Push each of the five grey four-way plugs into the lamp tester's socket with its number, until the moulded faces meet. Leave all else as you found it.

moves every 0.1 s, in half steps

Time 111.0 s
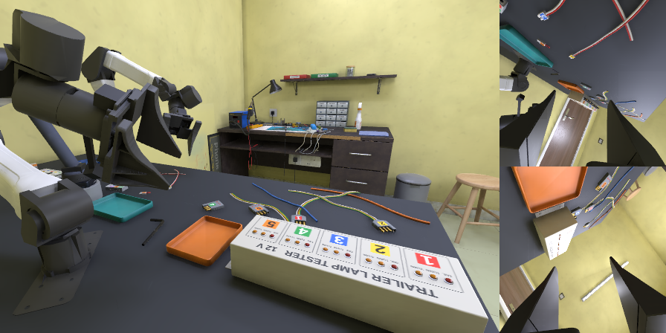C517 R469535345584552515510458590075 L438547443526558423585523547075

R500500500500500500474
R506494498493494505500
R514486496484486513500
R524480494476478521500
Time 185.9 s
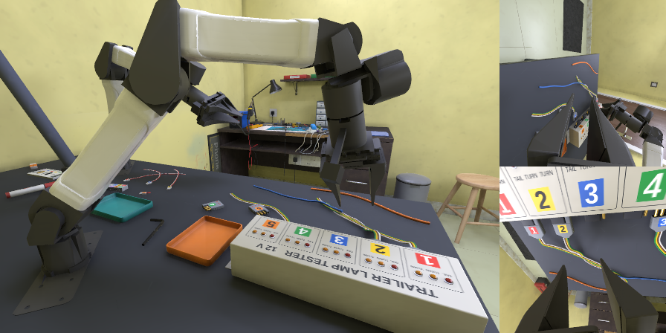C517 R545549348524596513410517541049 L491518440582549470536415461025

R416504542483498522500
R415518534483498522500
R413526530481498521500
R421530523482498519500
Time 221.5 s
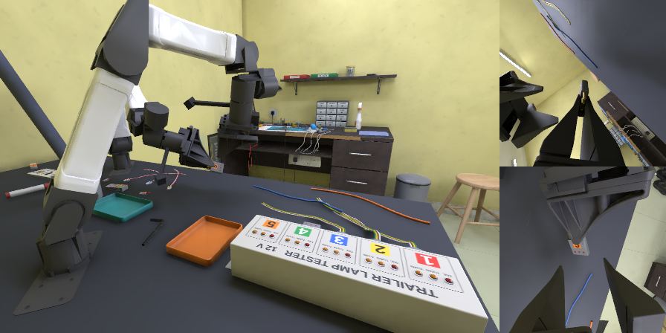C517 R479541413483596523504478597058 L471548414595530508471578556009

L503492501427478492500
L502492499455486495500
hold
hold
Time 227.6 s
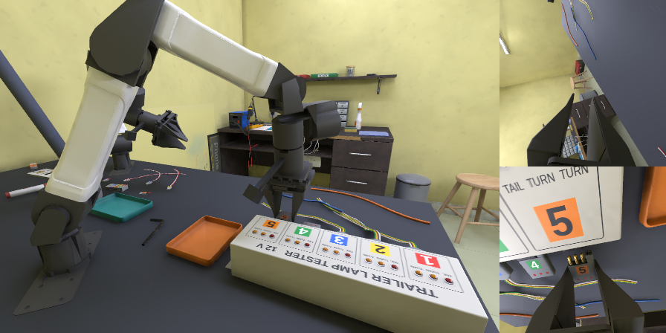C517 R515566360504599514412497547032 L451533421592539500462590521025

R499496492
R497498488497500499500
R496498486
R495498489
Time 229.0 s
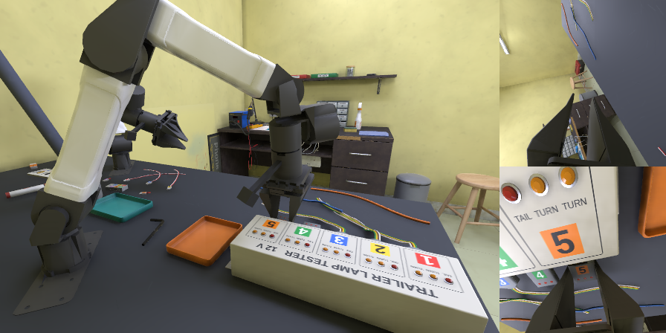C517 R512567356503599510414498551032 L451533421592539500462590521025

R369472334433518557500
R350462312424518567500
R332448293415518575500
R312434273403518585500
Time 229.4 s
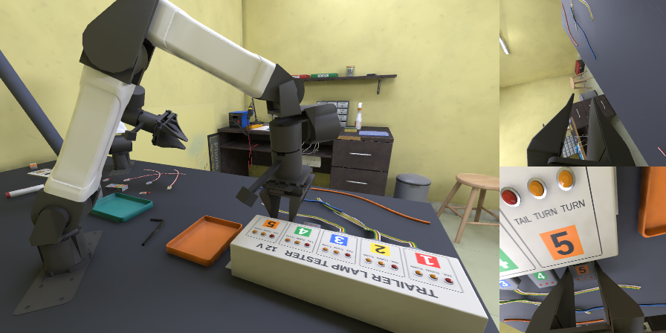C517 R512566355503600509415497552032 L451533421592539500462590521025

R296420254394518593500
R284410238387514602500
R285410235389502606500
R289410238391488607500
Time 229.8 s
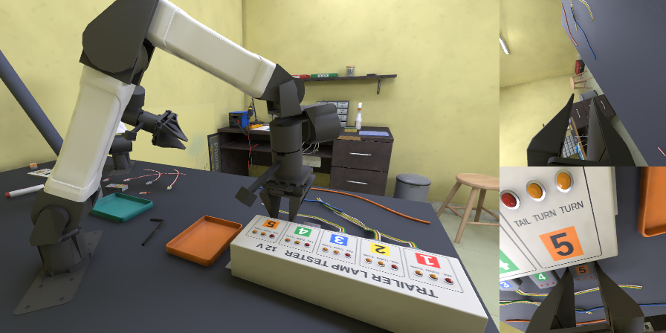C517 R511566354502600508415497552032 L451533421592539500462590521025

R294412240396478607500
R299414242395476606500
R299416242391494601500
R294414240387510598500
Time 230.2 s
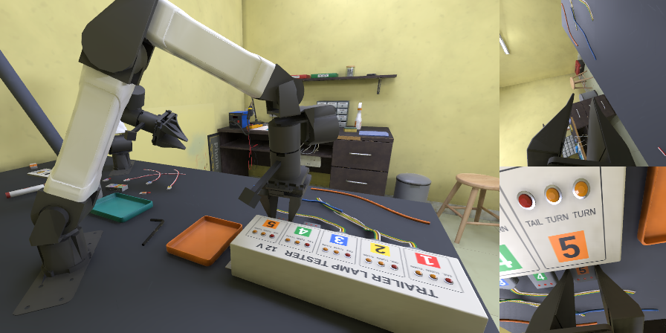C517 R511567354500600508411496545032 L451533421592539500462590521025

R292412241387522596500
R289412240384528595500
R289414240385518599500
R293414243388504600500
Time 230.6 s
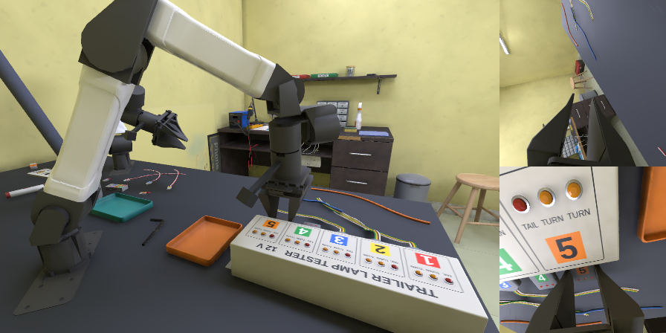C517 R511566354500600508413496550032 L451533421592539500462590521025

R295414242391494603500
R298416240391490603500
R293416238388502600500
R290414237385512599500
R293412238388510600500
R295416244390504599500
R310428263399504591500
R330444285408508580500
R350456310419510569500
R371468333430510560500
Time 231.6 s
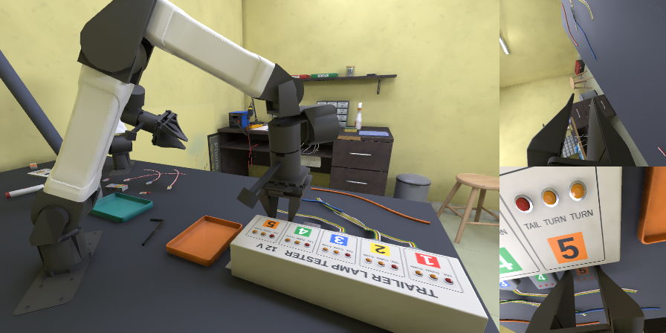C517 R512566355503599511412497547032 L451533421592539500462590521025

R390478360442510548500
R412486385454510539500
R435492413464508528500
R460496441476508519500
R481498467489504509500
R502498495500502500500
R522496526511498491500
R533494547520496485500
R521496530513498490500
R506498508506502498500
R502498504502502499500
hold
hold
R504496505504502498517
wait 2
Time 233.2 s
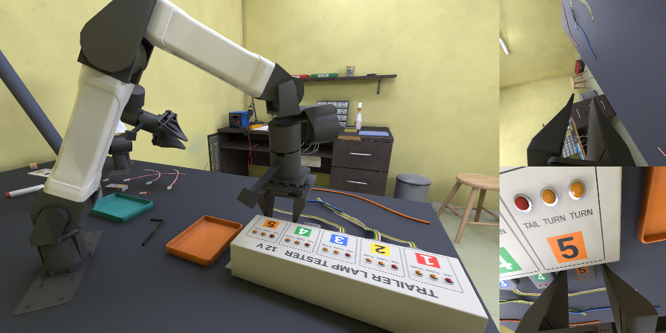C517 R513566356503599512412497547049 L451533421592539500462590521025

hold
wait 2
R504470509499506498500
R508446514497512497500
R512440519494522496500
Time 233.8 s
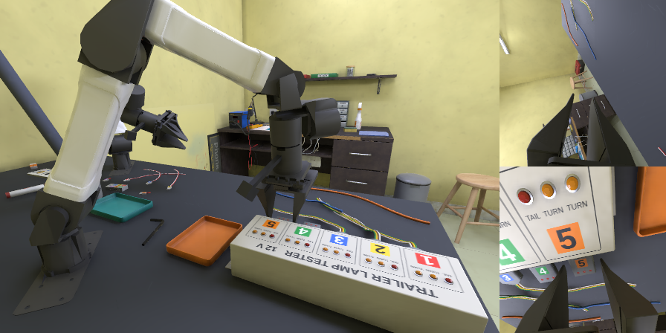C517 R513562357504599510413498550049 L451533421592539500462590521025

R514452522491534495500
R515468524489540494500
R515480524487542495500
R513486525489542494500
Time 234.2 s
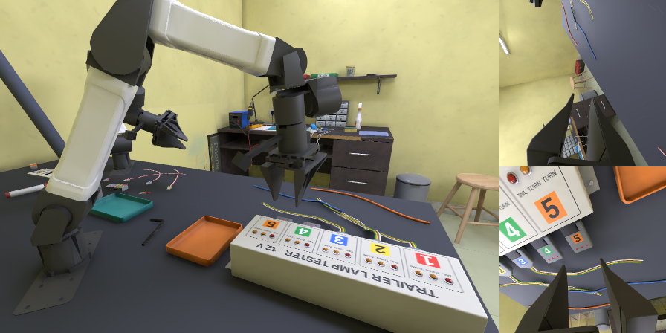C517 R516555361509600504425504566049 L451533421592539500462590521025

R515490526490542491500
R517492530491542489500
R518494532491542489500
R517498534493542488500
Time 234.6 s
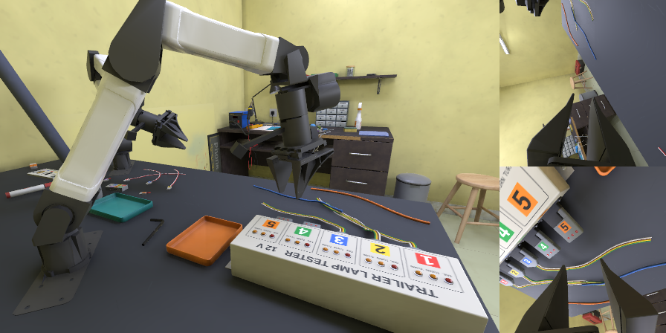C517 R519553366515599493449513585049 L451533421592539500462590521025

R517502536492542486500
R519504535494540485500
R520504537495540483500
R519506540497540482500
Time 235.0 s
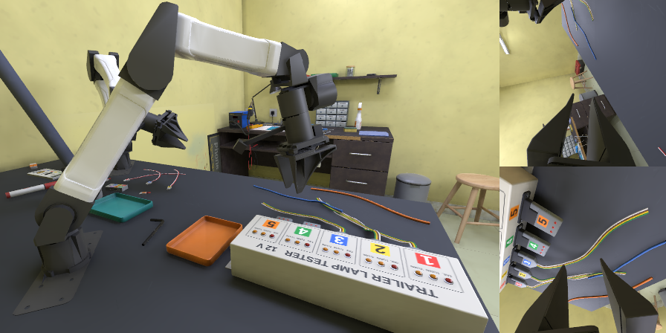C517 R522553373521597485475520595049 L451533421592539500462590521025

R521508543498542481500
R522514543500540478500
R524518540500540478500
R524522540500538478500
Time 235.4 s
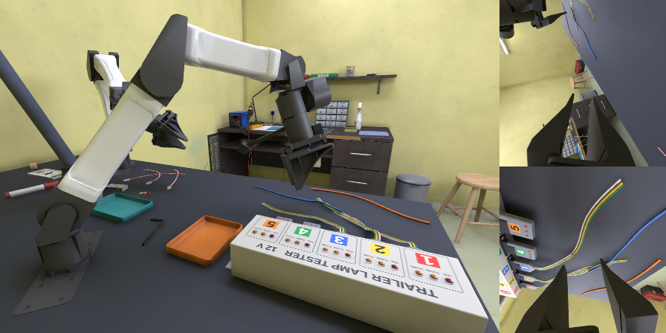C517 R525554379527594478500523597049 L451533421592539500462590521025

R526522541501538478500
R525524544502538475500
R525524544504538474500
R527524543506536473500
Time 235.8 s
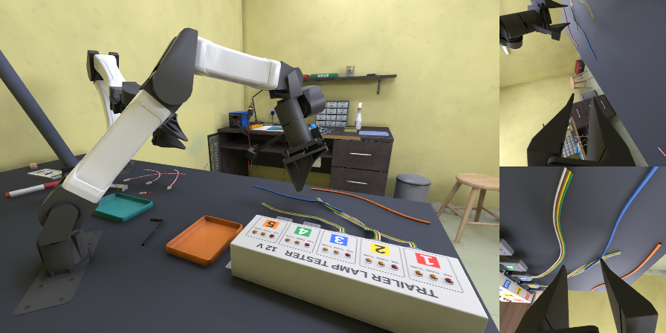C517 R530559388535589471531519593049 L451533421592539500462590521025

R526524541506536473500
R525524539508534473500
R522522536507530475500
R515514524506520482500
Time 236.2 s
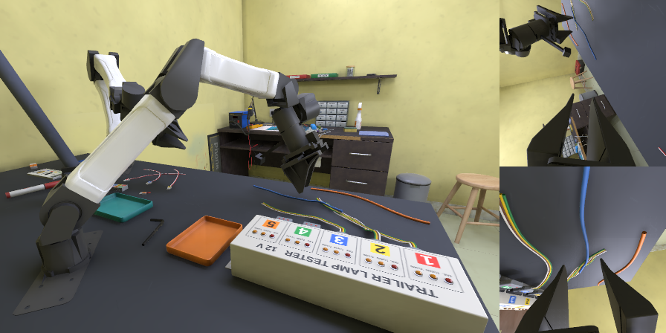C517 R535562395543584466553507585049 L451533421592539500462590521025

hold
R503508503499502498500
hold
hold
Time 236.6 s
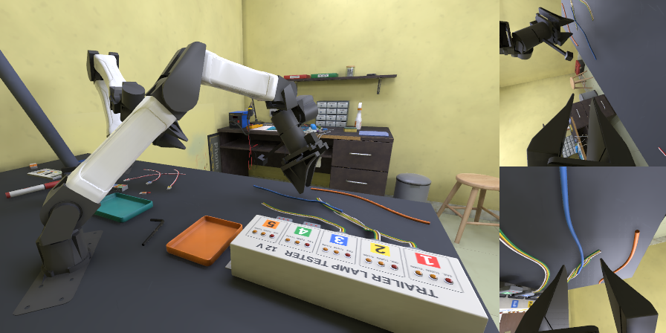C517 R535563396544583465556505583049 L451533421592539500462590521025

R500502500500500500479
hold
R498504505
hold
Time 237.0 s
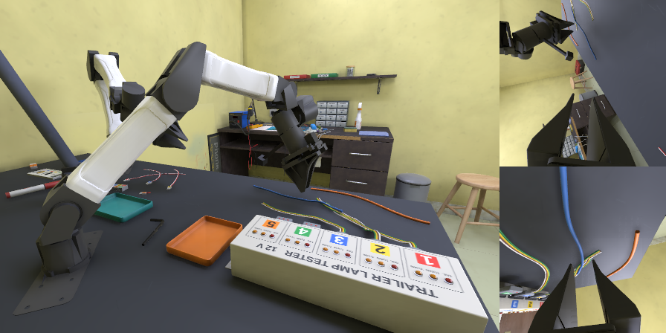C517 R535563396544583466556505583028 L451533421592539500462590521025

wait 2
R503518497498500501500
R507530491499500503500
R506538493
R507536491499500503500
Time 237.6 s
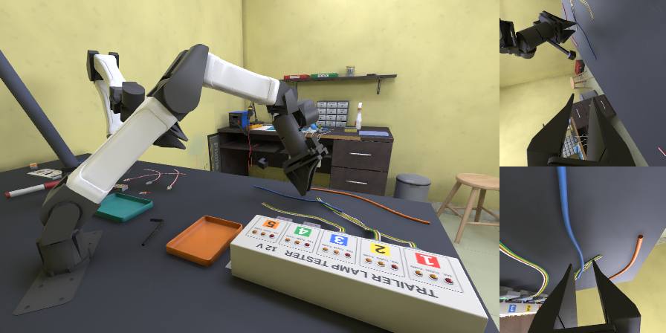C517 R536566395544583465556505583028 L451533421592539500462590521025

R507532491
R505528491
R502522495
hold
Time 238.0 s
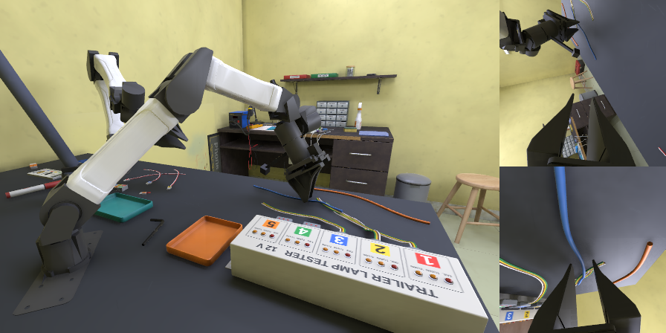C517 R537570394544583465556505582028 L451533421592539500462590521025

R499510498499500503500
hold
hold
R499514498499500503472
R499518498
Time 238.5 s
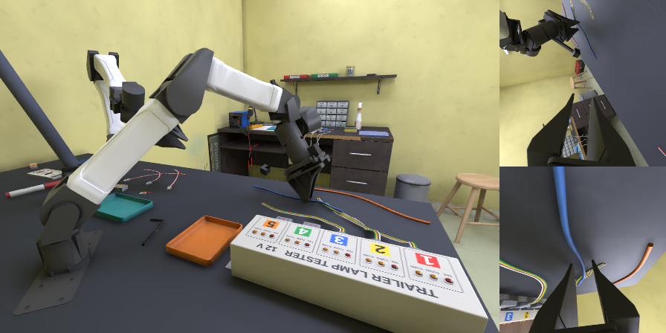C517 R537570394543583465556506582016 L451533421592539500462590521025

R502520495
R502522499
hold
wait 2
R485492495500512500500
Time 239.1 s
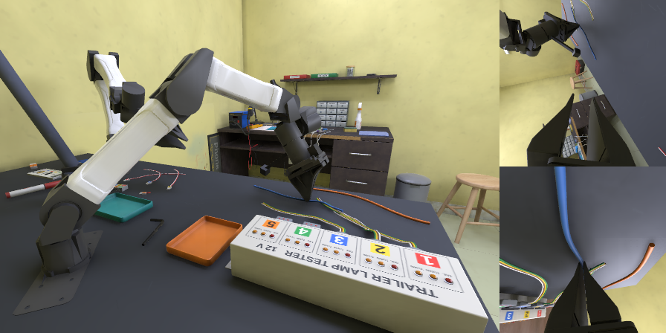C517 R537570394543583465556506582003 L451533421592539500462590521025

R467468490499524498500
R454462478499534498500
R454470478499536494500
R462488483501532493500
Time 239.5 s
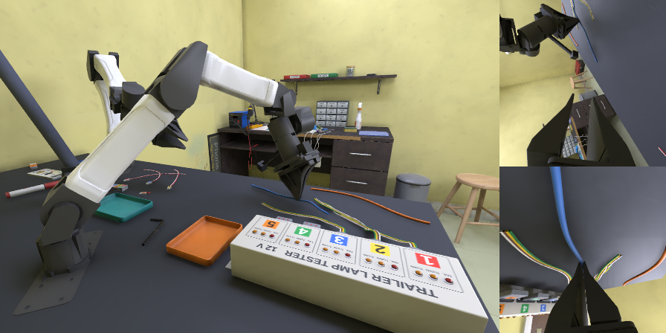C517 R530567391536582456571506570003 L451533421592539500462590521025

R476504489501524493500
R486506493500514496500
hold
hold
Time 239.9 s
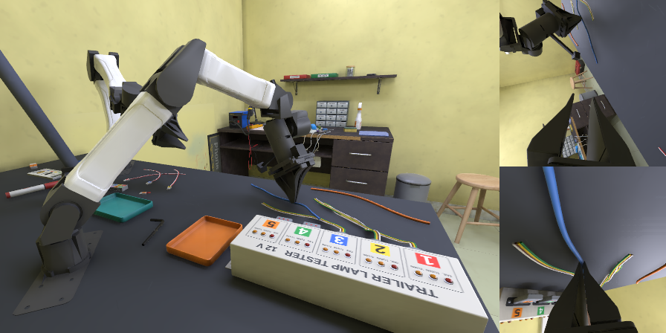C517 R527568389533582453578504562003 L451533421592539500462590521025

hold
R497494499499500498525
hold
hold
hold
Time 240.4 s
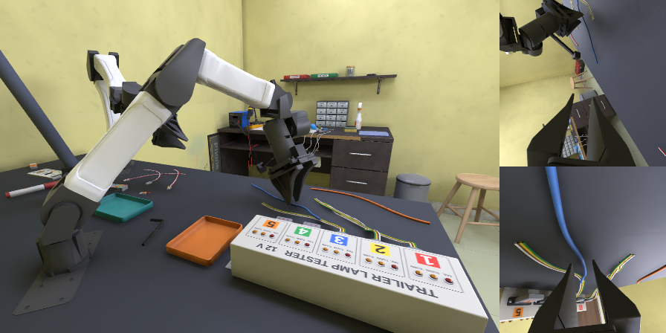C517 R526569389533582453578504562028 L451533421592539500462590521025

R501494502
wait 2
R501468502501502497521
R504444498501504497500
R514426481503510492500
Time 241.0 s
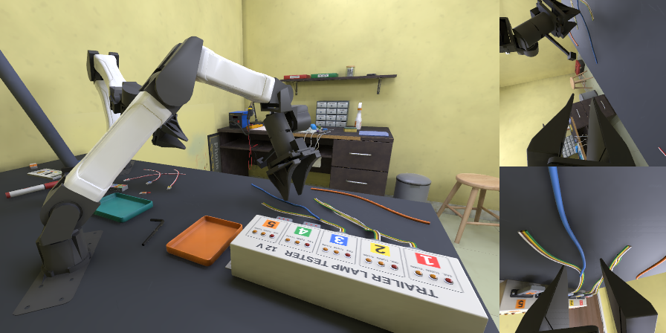C517 R527563388533582452579504561049 L451533421592538500462590521025

R528422458505516487500
R538424432508522483500
R544426420507524482500
R542426415507524482500
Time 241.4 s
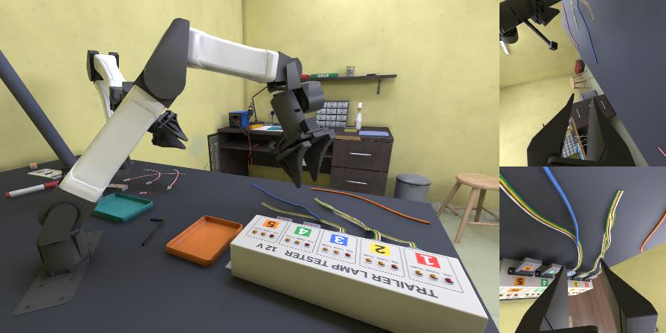C517 R533551376533581451587494549049 L451533421592538500462590521025

R538428416506524482500
R532430417506522482500
R525436422504520483500
R520444430505518485500
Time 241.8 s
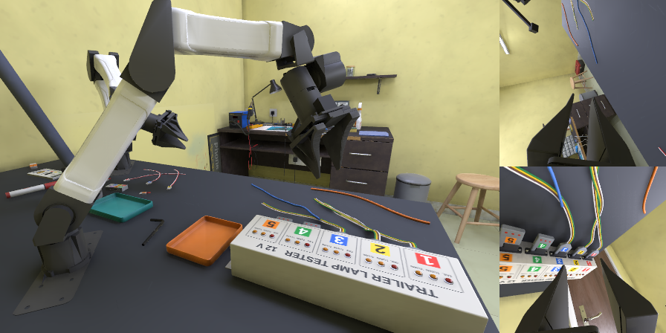C517 R539541363534579449591485538049 L451533421592538500462590521025

R517452443503516488500
R511460454502512490500
R505466465501510493500
R502476480
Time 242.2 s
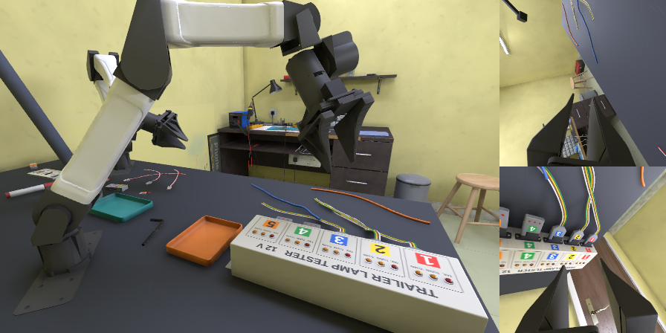C517 R541534354534578447593479529049 L451533421592538500462590521025

R502482488
hold
hold
hold
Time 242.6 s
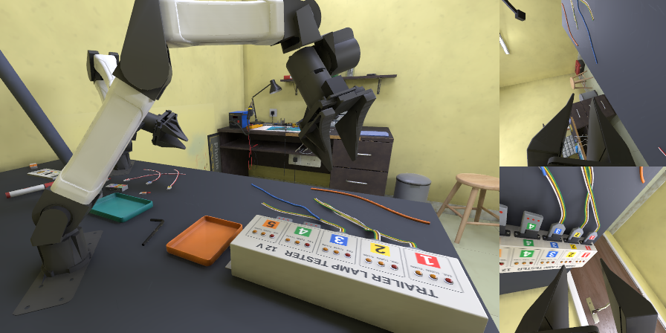C517 R541534353534578447593479529049 L451533421592538500462590521025

hold
hold
hold
hold
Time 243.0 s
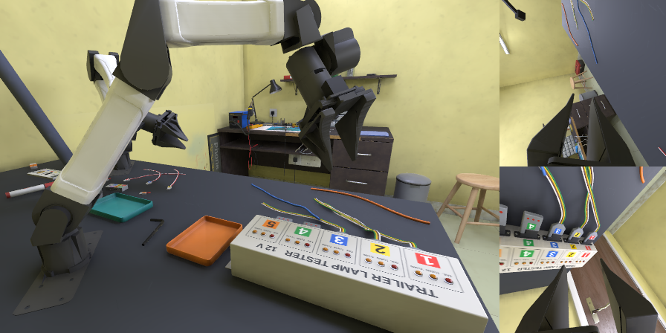C517 R541534353534578447593479529049 L451533421592538500462590521025

done
